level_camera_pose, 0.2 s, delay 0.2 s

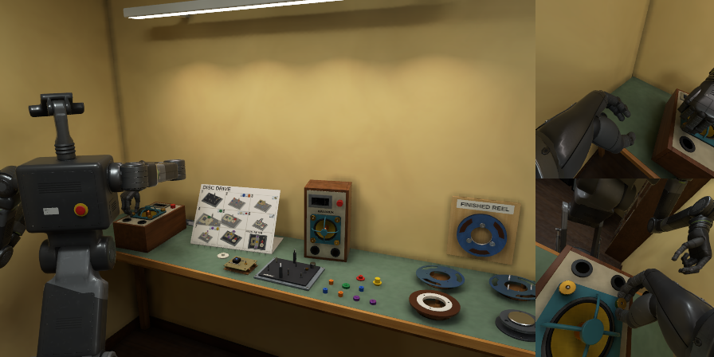R -681 681 1925, 0 100 1, -60 0 -80, 17, tips 15 30 125, 24 62 126, 6 63 126, -10 40 66, -21 39 60. L -887 615 1845, 64 71 30, 42 0 -91, 29, tips 15 -25 124, 24 -68 125, 6 -69 126, -10 -40 66, -21 -39 60. Base. Camera 836, -1 26 96, 100 2 0
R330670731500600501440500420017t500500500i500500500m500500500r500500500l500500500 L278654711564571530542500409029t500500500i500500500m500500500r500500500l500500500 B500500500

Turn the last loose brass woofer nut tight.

R330671731500600501416500446000t501514496i499492497m500493497r500500497l500500497 Lt500501500r500500499
